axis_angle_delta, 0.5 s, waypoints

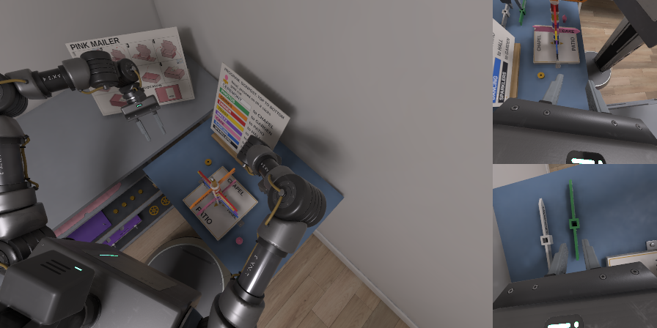R 540 -281 75, -15 -40 -91, -94 35 0, 28. L 513 190 246, -43 -56 -70, -79 61 0, 44. Base. Camera 264 -249 961, 36 14 -92, 40 -91 2

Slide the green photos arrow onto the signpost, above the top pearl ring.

right position: -0.1 -0.5 -5.8; rotation: 0.07 0.03 -1.00 6.7
left position: 0.0 0.0 0.0
base: 0.0 0.0 0.0
